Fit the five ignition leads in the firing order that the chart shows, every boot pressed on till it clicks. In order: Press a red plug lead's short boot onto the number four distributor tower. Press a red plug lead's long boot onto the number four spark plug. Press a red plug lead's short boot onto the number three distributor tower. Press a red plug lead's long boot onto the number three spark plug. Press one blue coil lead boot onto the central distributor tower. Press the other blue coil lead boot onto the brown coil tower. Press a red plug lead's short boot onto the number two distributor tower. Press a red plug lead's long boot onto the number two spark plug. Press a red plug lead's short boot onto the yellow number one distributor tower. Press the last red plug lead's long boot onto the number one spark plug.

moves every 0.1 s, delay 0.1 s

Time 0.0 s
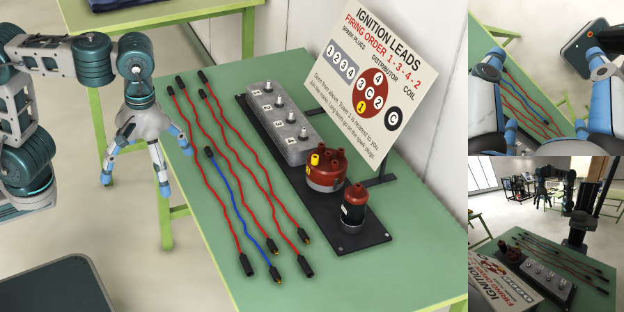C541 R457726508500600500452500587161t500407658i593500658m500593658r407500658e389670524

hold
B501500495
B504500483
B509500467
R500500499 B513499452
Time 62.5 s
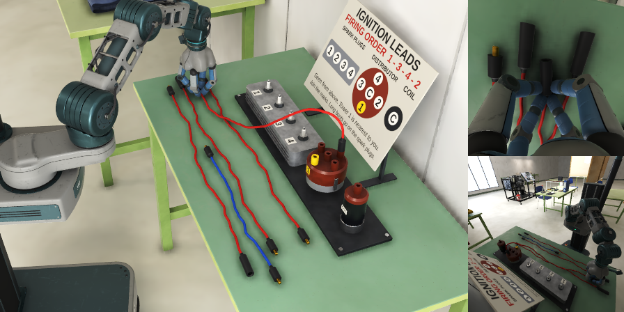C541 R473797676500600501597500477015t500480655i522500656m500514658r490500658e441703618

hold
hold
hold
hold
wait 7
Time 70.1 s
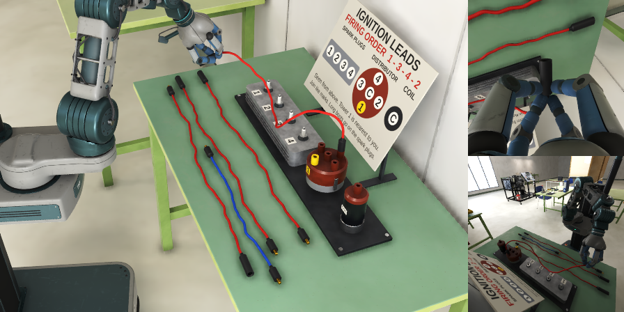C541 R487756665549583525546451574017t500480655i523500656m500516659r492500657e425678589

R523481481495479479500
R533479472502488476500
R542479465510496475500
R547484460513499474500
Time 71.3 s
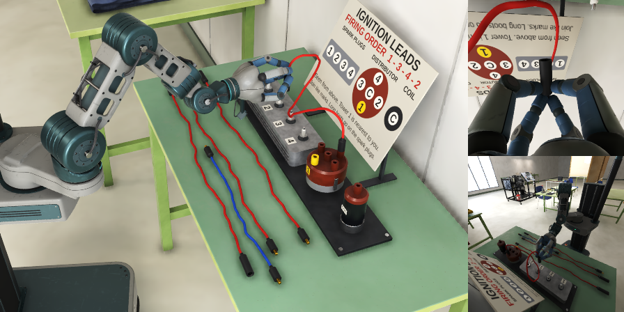C541 R538746621586501550465430562017t500480655i523500656m500516659r492500657e445688565

R520523461
R511524475
R505520487
R502513496
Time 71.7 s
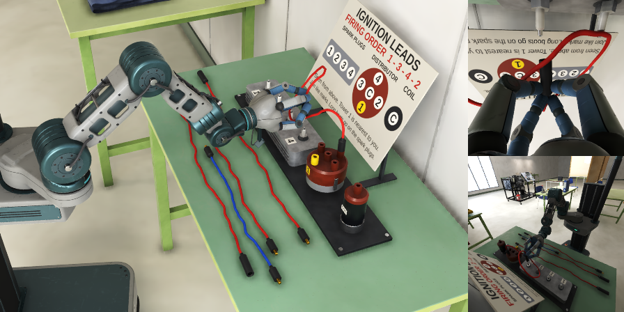C541 R548755604587500550464430562017t500480655i523500656m500516659r492500657e454698551

hold
hold
hold
hold
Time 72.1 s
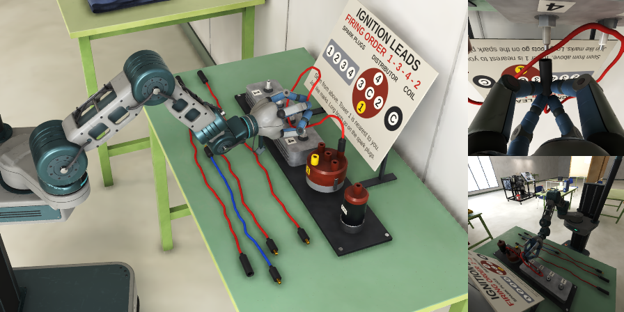C541 R548759603586500550464430561017t500480655i523500656m500516659r492500657e455700549

R500500500
hold
hold
hold
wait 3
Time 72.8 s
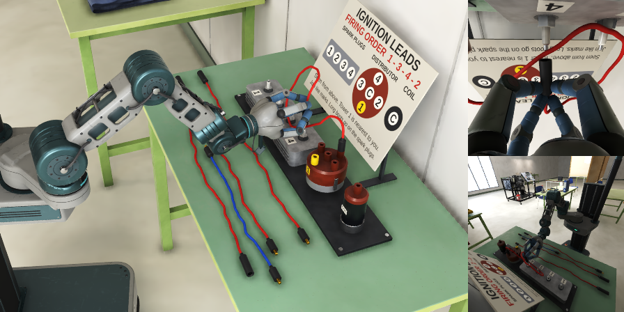C541 R548759603586500550464430561017t500480655i523500656m500516659r492500657e455700549

hold
hold
hold
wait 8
R499501499501500500500
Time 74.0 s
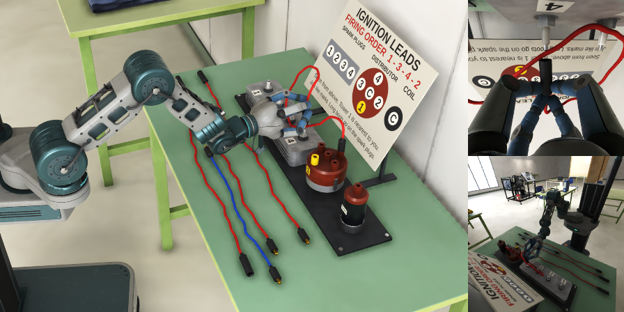C541 R548759603586500550464430561017t500480655i523500656m500516659r491500657e455700549

R498503499
R499504500501500500500
R500506500
R500507500
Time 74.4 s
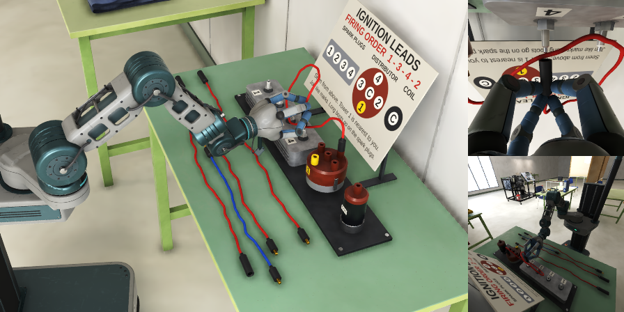C541 R548760603586500550464429560017t500480655i523500656m500516659r491500657e455701549

R500507500
R500508500
R500511500
R500513499
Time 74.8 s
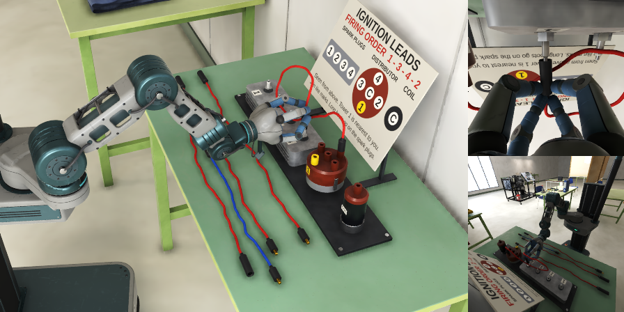C541 R548763603586500550464429560017t500480655i523500656m500516659r491500657e457704549

R500512499
R499512499
R500515499
R500515499
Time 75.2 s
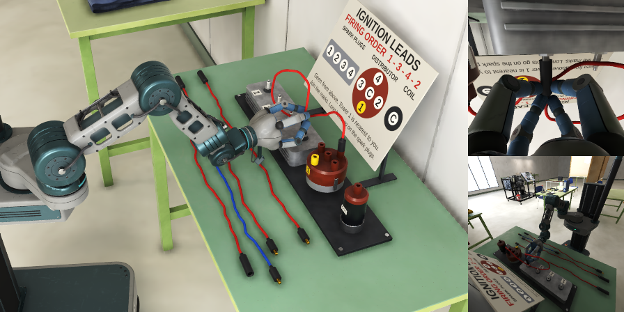C541 R548767602586498550464429560017t500480655i523500656m500516659r491500657e458708549

R499518499
R500517500
hold
hold
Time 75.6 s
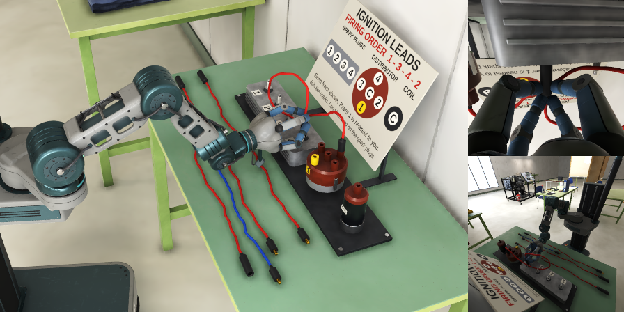C541 R548769602586497550463429559017t500481655i522500656m500516659r491500657e459711549

hold
R500508500
R500504500
R500500500
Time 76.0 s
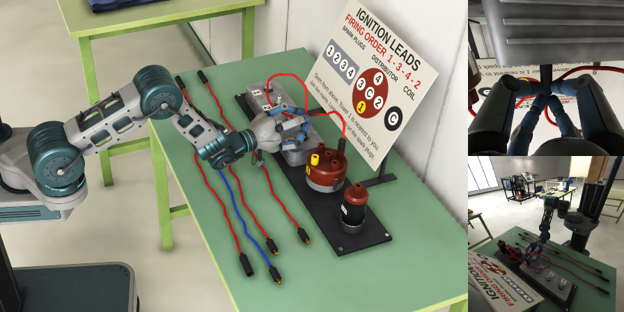C541 R548769602586498550463429560017t500481655i522500656m500516659r491500657e459710549

R500497500
R500497500
hold
hold
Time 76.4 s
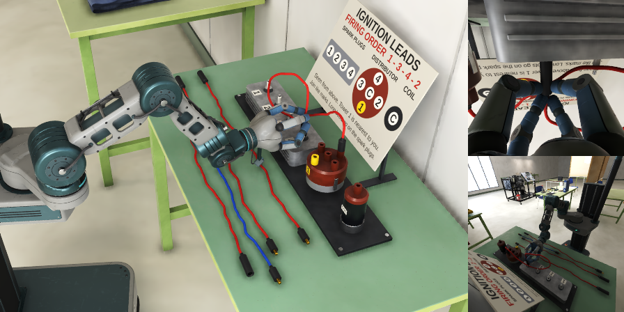C541 R548769602586500551464429560017t500480655i523500656m500516659r491500657e459708549

hold
hold
R500501500
R500504500t500518490r533500475
Rt500512494i476500487m500473481r521500484
